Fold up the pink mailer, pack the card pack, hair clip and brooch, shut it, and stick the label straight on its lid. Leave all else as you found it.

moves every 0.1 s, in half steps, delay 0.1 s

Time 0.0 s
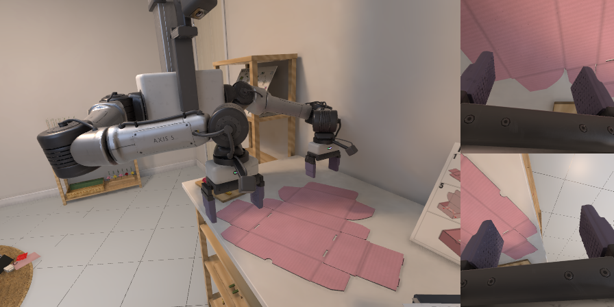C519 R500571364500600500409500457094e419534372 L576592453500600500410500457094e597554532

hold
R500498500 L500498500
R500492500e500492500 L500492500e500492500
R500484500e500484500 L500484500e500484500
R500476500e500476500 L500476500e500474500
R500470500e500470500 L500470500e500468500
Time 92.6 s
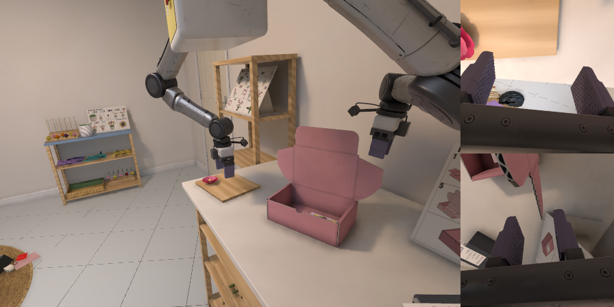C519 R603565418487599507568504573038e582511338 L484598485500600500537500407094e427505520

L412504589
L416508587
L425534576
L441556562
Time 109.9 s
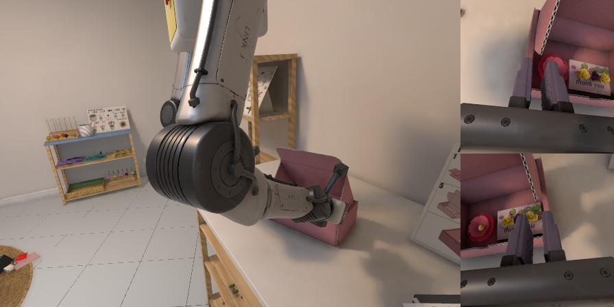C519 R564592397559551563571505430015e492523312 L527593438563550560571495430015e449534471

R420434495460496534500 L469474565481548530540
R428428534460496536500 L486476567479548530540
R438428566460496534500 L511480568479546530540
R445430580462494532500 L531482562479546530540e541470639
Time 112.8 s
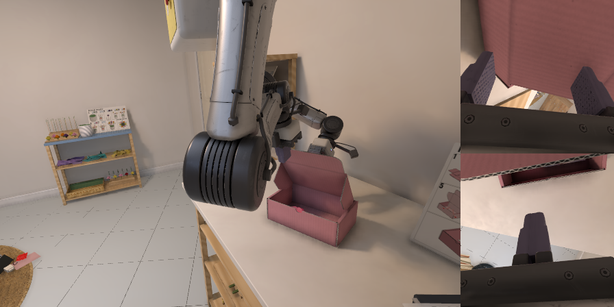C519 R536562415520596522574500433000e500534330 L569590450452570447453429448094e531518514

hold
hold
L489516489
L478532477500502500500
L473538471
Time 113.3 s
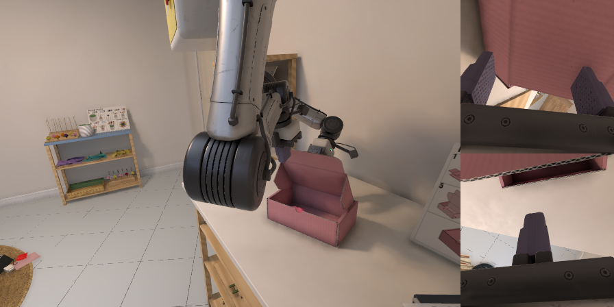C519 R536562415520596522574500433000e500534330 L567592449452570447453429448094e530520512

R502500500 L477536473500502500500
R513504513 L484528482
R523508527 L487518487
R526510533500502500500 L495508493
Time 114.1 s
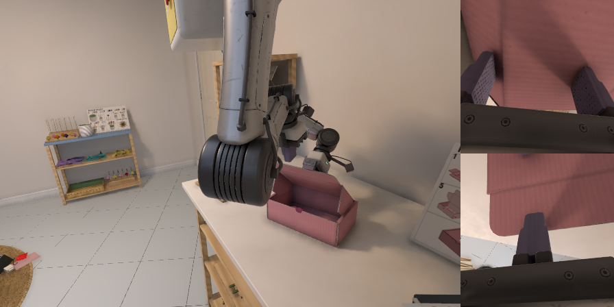C519 R541566421520596521573500432000e502536335 L563600444451570448452429449094e529523507

R482526482502500498500
R486526482507500493500
R486528484513500487500
R487528487518500484500
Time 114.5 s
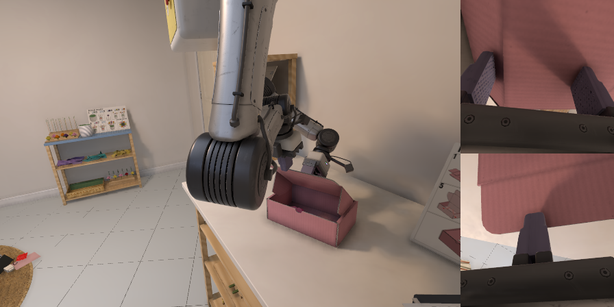C519 R538572417524594526573500432000e499533327 L562600444451570448452429449094e529523507

R491530489518500484500
R493534491518502482500
R497536494520502482500 L500500500
R498536498518500484500e492488481
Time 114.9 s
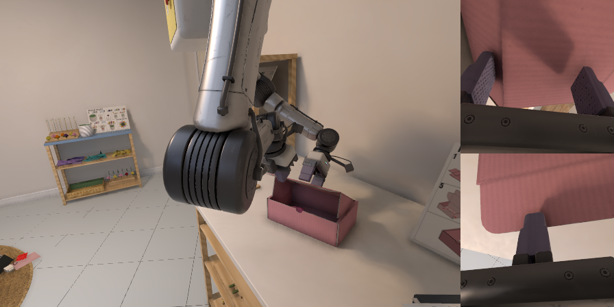C519 R535578415535586538573500431000e494528319 L563600444452571448452429448094e529522507

R504536502516500486500
R511542509514500485500
R515550514514500485500
R522554523513500487500 L491500491498502500500
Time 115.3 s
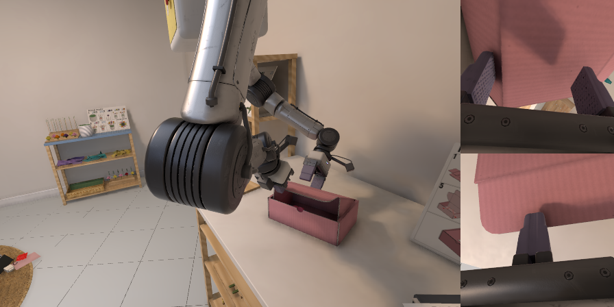C519 R535587414543577546573500432000e492527319 L564600445452572449451430447094e529522508

R527550527511500489500 L491502491500502498500
R527538525507500493500 L495502493502500498500
R524526523 L495502493502500498500
R524518523 L495502493502500498500
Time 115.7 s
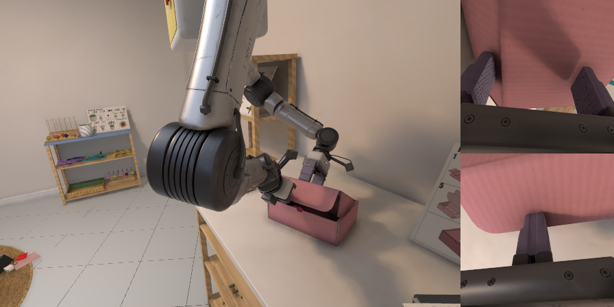C519 R539596419548571552573500432000e492530326 L563600444454574450450432446094e528522508

R524514523 L494502495502500498500
R516510516
hold
hold
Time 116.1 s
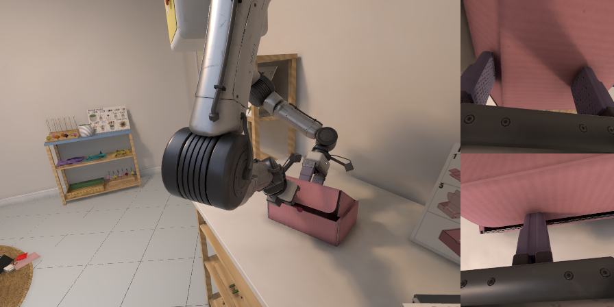C519 R542599422548571552573500432000e494532329 L563600444455575452448434445094e528522509

hold
L494506495511500489500
L493510493522500480500
R498500498 L495512493525500475500e505492513
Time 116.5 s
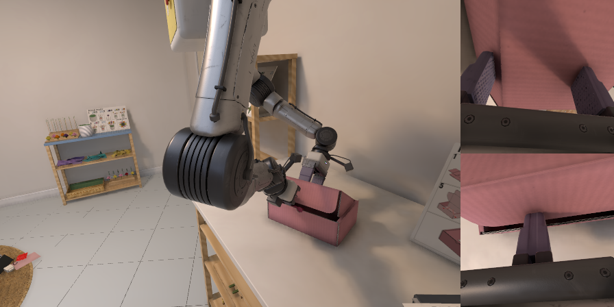C519 R542599422548571552573500432000e494532329 L562601444458578455446438443094e528522509

R495498489 L496514496527500475500
R487490468502500498500 L496514498527500475500
R476482445504500496500 L496516498527500475500
R467476434505500494500e462462445 L496516498527500473500
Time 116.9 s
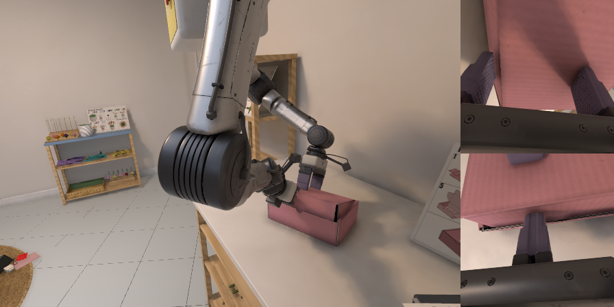C519 R540598418548570553573500432000e490528323 L562603443475593473436464432094e529521511

R472476441505502494500 L498514498527502473500
R484486464 L500512500525502479500
R493496487 L500510502520500482500
L500508502516500484500
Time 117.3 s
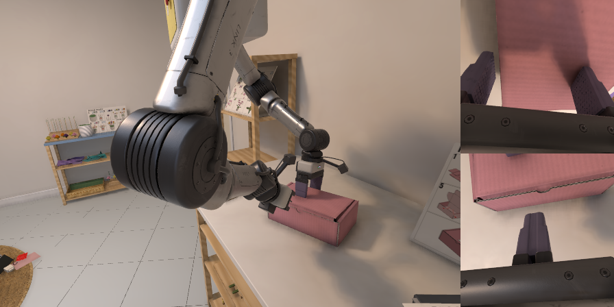C519 R535594407551567554573500432000e485523316 L562606442492599491432488428094e529522509

L500508502513500487500
L500506502509500493500
hold
hold
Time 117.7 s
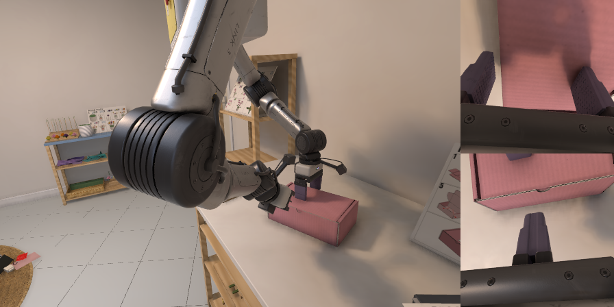C519 R535594407551567554573500432000e484523317 L562606443499600498431498427094e528522508

R527498473522516500500 L509466491502500496500
R553494444542532501500 L521424478505500494460
R558494428548538501500 L541408460505500494460e544476489
R559496426550538502500 L547422455506500497460e551478472
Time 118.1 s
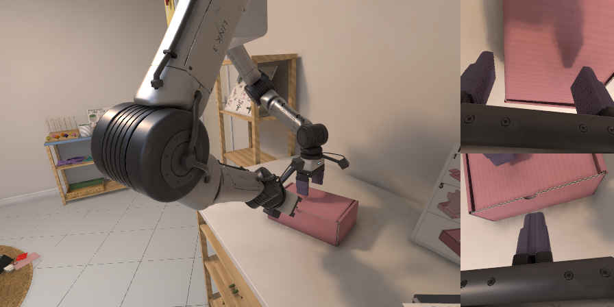C519 R543593400559556558562515423000e471520323 L565595439501600500431500427093e533519508

R555498424550538502500 L534452468504500496460e535486476
R551496421550540502500 L512482487502500498460
R543498424550540502500 L498498500500500500460
R539502424550540500522 L500502500500500500460
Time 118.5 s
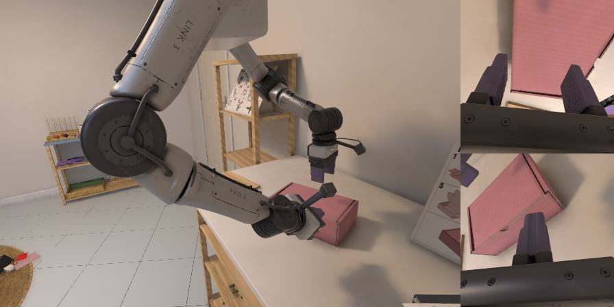C519 R554592384574536556539546420000e464521337 L570587434502600503431504427057e538518505

R533504419548542499500 L502500500500500500460
R524506416548540501500 L500500500500500500460
R516508415550538502500 L500500500500500500465
R510510413550540502500
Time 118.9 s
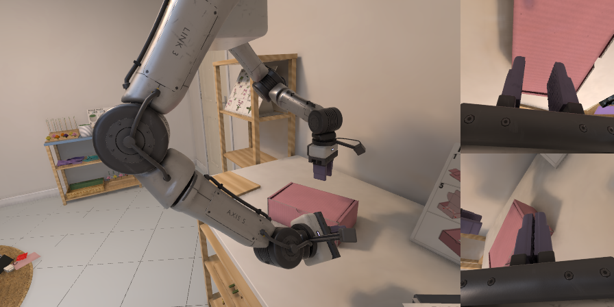C519 R560593366589518542516574435010e466524343 L570587434502600502432503427021e538518505

R504512412548540501500 L500500500
R500514409548540501500
R498514407548538501500
R498514409550538502500e515510508
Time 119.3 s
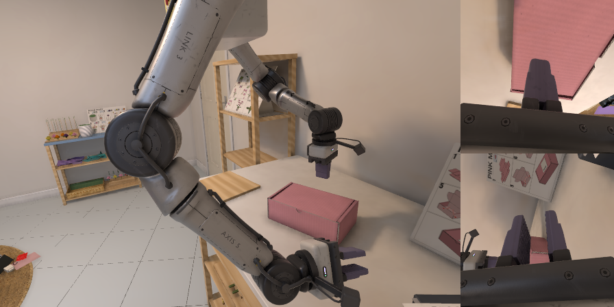C519 R561596347598508519500593464022e469526345 L570587434502600502431503427000e538518505

R498514409550538502500
R499512417546536501500
R500508446528524501500
hold
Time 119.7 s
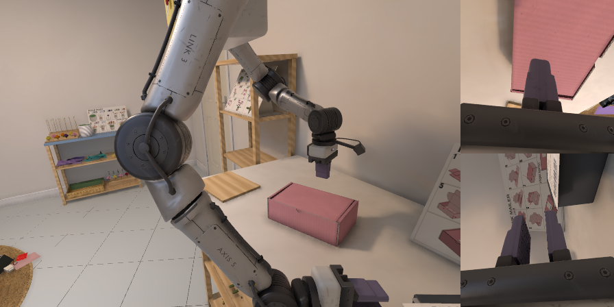C519 R561598328600506495494600499022e472528345 L570587434502600502431503427000e538518505

hold
hold
R500500500
hold
R506512501500500498500
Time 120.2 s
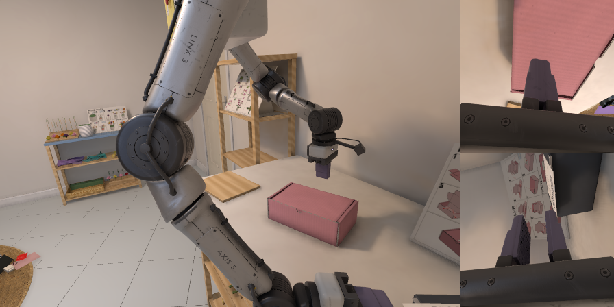C519 R561599327600506493494600500022e472528345 L570587434502600502431503427000e538518505

R518530500499500492500
R534538500499500490500
R548530499499500492500
R553518498
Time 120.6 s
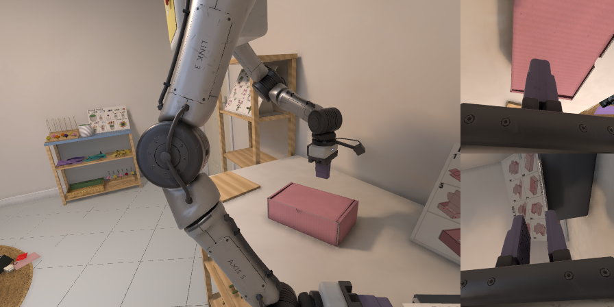C519 R566605327600501494499600500022e484534345 L570587434503600502431503427000e538518505

R553508496
R539502496
R518500498
hold
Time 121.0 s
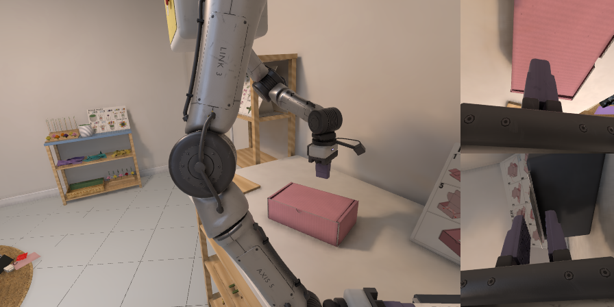C519 R576606327600500494500600500022e491536345 L570587434503600502431503427000e538518505

hold
R500500500500500500478
hold
hold
hold
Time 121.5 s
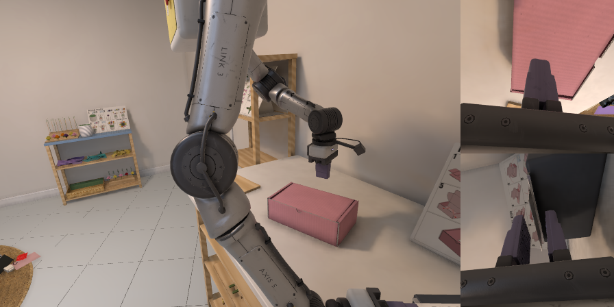C519 R576606327600500493500600500022e491536345 L570587434502600502431503427000e538518505

hold
hold
hold
hold
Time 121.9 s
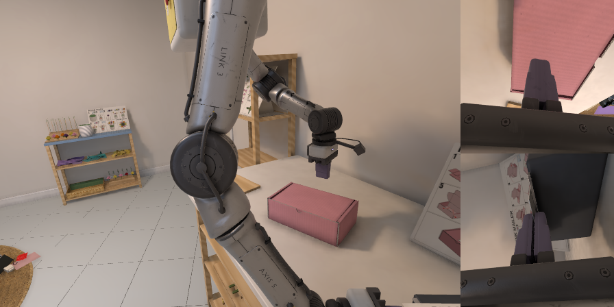C519 R576606327600500494500600500000e491535345 L570587434502600502431503427000e538518505

hold
hold
R490476501500494500500
R482452502500488502500
R471442511500482502500
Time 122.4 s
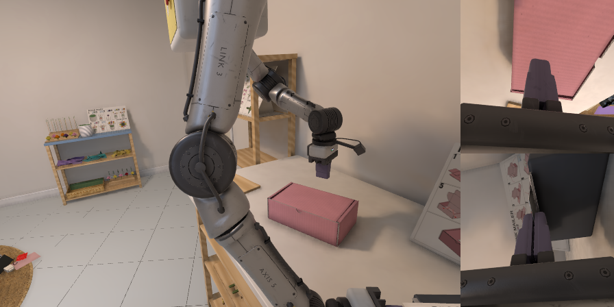C519 R575602327600500496500600500000e485533342 L571587434503600502431504427000e538518505

R475444523500480502500
R486460555500478500500e455476491
R486478587500474500500e471486505
R486492607500474500500
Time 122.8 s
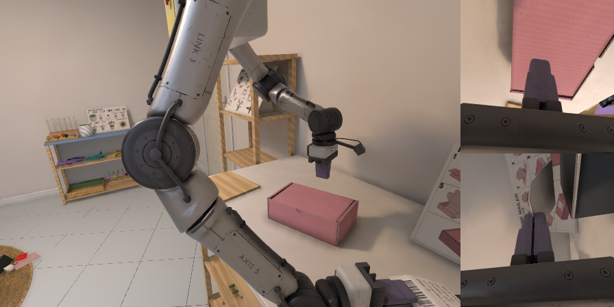C519 R570593335599501511499600500000e474528340 L570587434502600502431503427000e538518505

R490496610500474500500
R492498610500474502500
R490496610500474502500
R488498607500474502500
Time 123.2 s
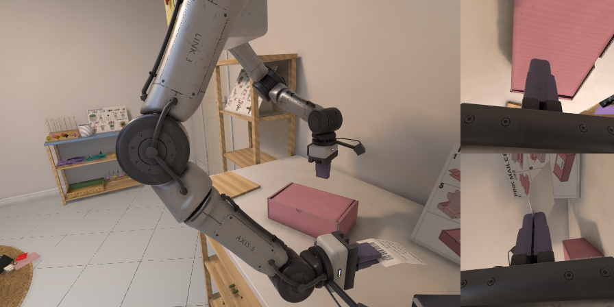C519 R568592356596502528498600499000e472527341 L570587434502600502431503427000e538518505

R490498608498476500500
R492498608498476500500e506508515
R492498610500474502500e510510515
R490496608500474502500
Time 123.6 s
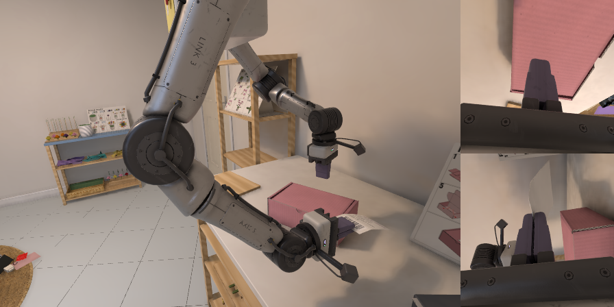C519 R565591383589503546498600498000e473528345 L570587434502600502431503427000e538518505

R490498608500474502500
R488500607500474502500
R486504605500474502500
R477518598500474502500
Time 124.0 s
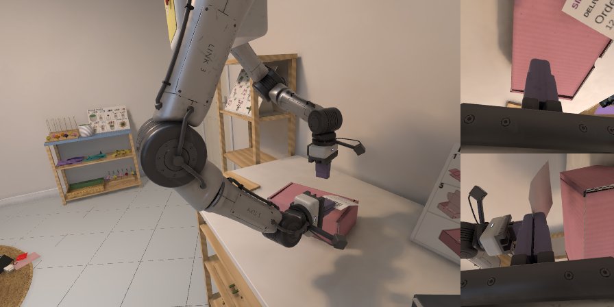C519 R563591406578504562497600497000e478531348 L570587434502600502431503427000e538518505

R470528587500476502500
R478522554500484500500
hold
hold
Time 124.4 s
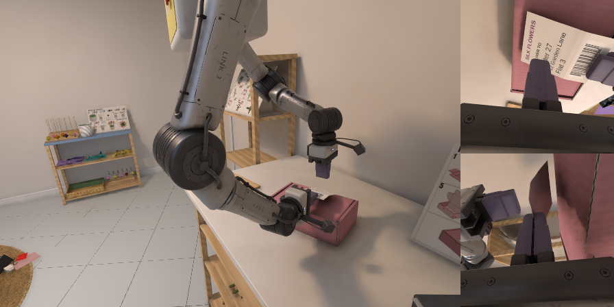C519 R558595421569504572497600497000e483534351 L570587434502600502431503427000e538518505

hold
R500512502498498502500e501502508
R500524500496500504500e507504513 L500504500
R500524500493500507500e505502507 L502528502
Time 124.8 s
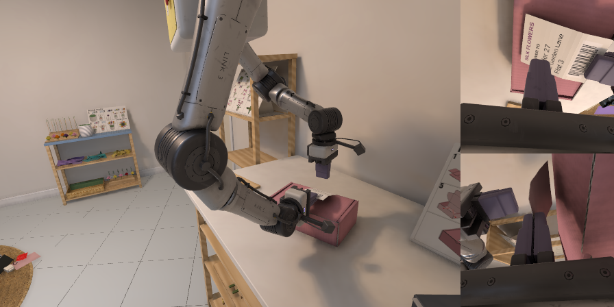C519 R558597421568506573496600495000e484534352 L570587434502600502431503427000e538518505

R498520498491500509500e500500498 L502554502
R498518496491500509500 L500566502
R498516496491500509500 L502564502
R500510498493500505500 L504546500
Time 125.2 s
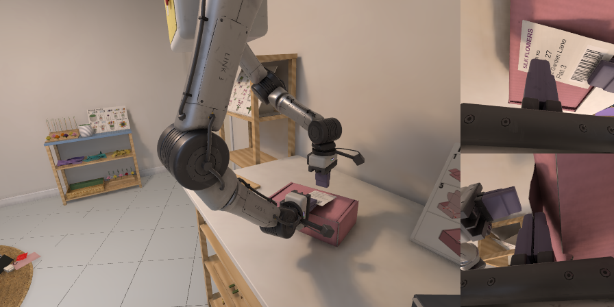C519 R558601420568515572490599489000e484534351 L571598435502600502431503427000e535521500

L502528500
L500518500
R500500502500500500510 L498516500
R500498502500500500508 L500510500
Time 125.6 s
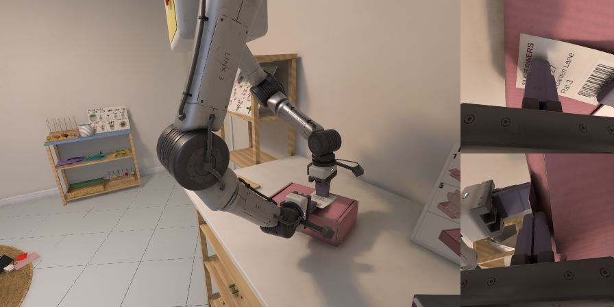C519 R558602420567517572488599487000e484534351 L571605435502600502431503427000e534522498

hold
hold
hold
R498500500
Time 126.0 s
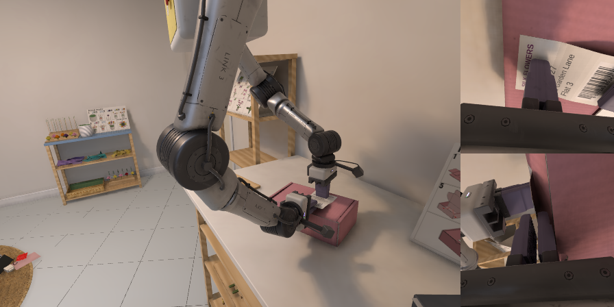C519 R558602420567517572488599487007e484534351 L571605435502600502431503427000e534523498

hold
hold
R497498494
R484496480
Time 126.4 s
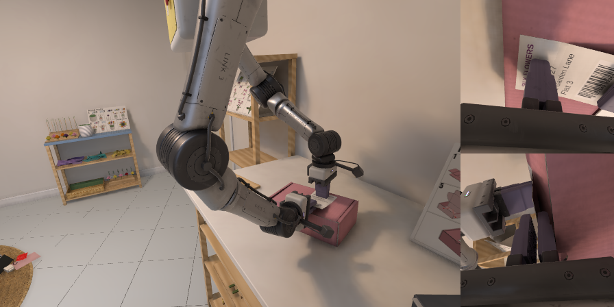C519 R557602420567517572488599487007e483534351 L571605435502600502431503427000e534523498

R469494468
R464494462
R463494458
R460492447
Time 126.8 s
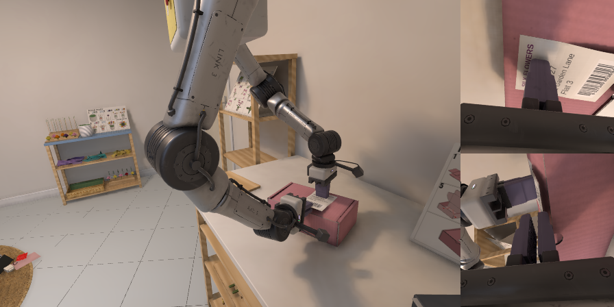C519 R551601414567517572488598487007e478531345 L571605435502600502431503427000e534523498

R453490436
R451488430
R455488437
R472492461
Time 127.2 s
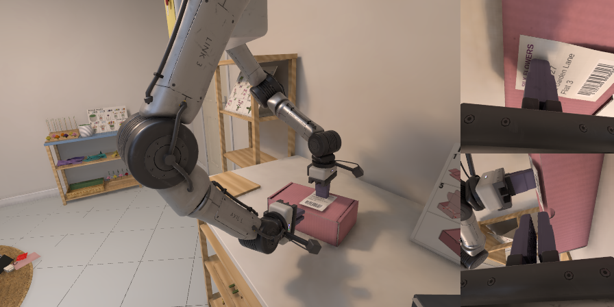C519 R541599400567517572488598487007e471524335 L571605435502600502431503427000e535523498

R490498485
hold
R500500500
L498506500
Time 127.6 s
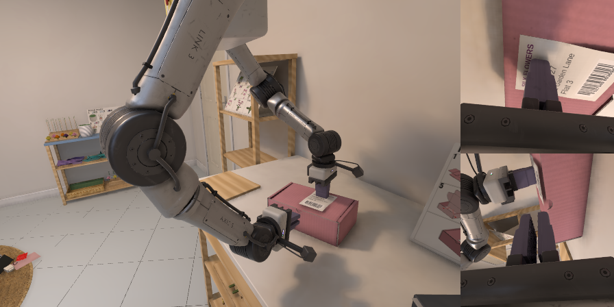C519 R539598397567517572488599487007e470524334 L571605435502600502431503427000e534523498

L496494498
L491482491500500500528
L480482478
L470494466
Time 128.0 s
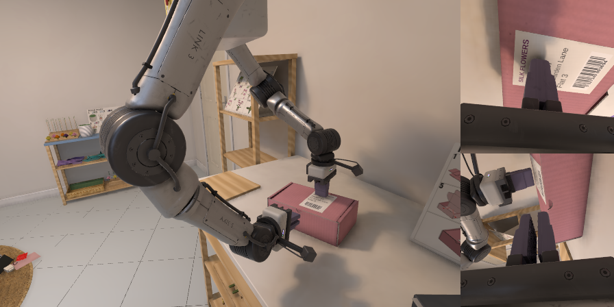C519 R539598397567517572488599487007e470524334 L569602433502600502431503427000e534523498

L460502459
L462504462e492510479
L477508475
L489516489
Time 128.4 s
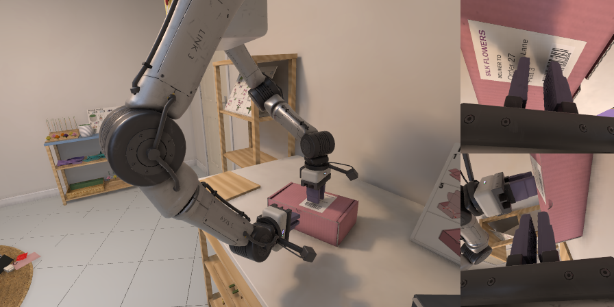C519 R539598397567517572488599487007e470524334 L562603425503600502431504427028e532525494

L496520496
L496518498
hold
L498512500
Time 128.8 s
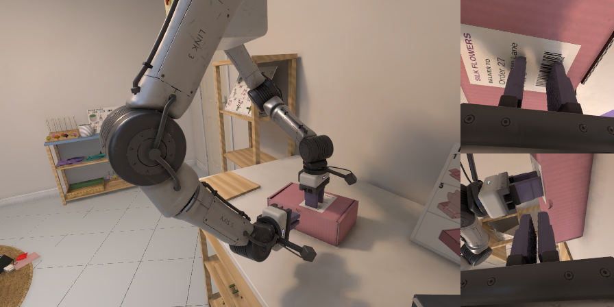C519 R539598397567517572488599487007e470524334 L561605424502600502431503427028e532526492

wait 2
R504474460500500500540e487480470 L496472502
R508452430500500500540 L489434507500500500532
R504462444500500500540 L478418520
R504486482500500500540 L464422536
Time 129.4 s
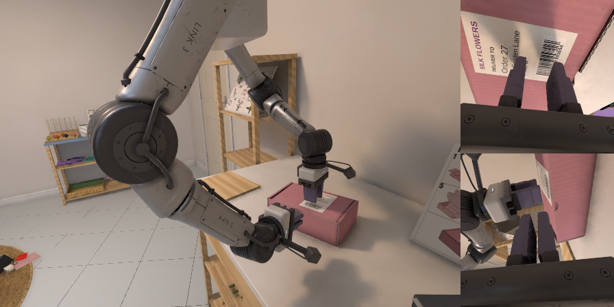C519 R540592388567518572488598487009e467519326 L560596425502600502431503427028e532524499

R500498504500500500540 L454426549e490480567
R500500502500500500537 L455434543
L473458525
hold
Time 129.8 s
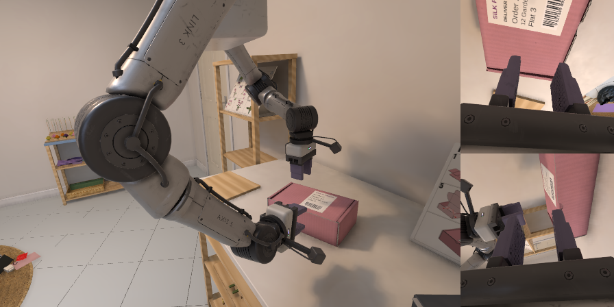C519 R540591387567518572488598487040e467518326 L551583433503600502431503427044e530521510

hold
hold
hold
hold
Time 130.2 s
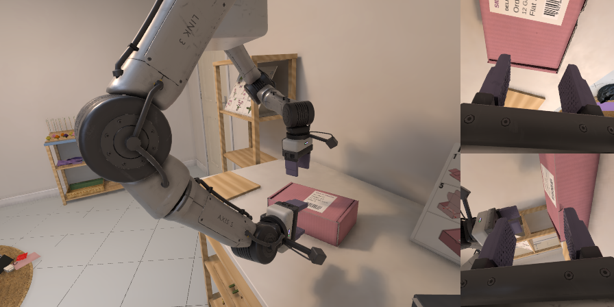C519 R540591387567518572488598487059e467518326 L550581434502600502431503427060e529520511

hold
hold
hold
hold
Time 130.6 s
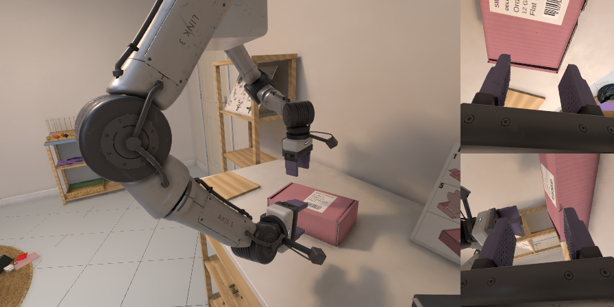C519 R540591387567518572488598487059e467518326 L550581434502600502431503427060e529520511

hold
hold
hold
hold
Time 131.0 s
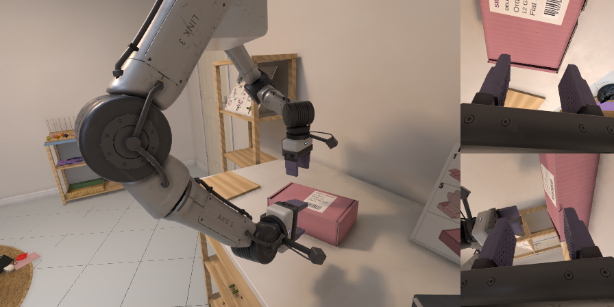C519 R540591387567518572488598487059e467518326 L550581434502600502431503427060e529520511

done
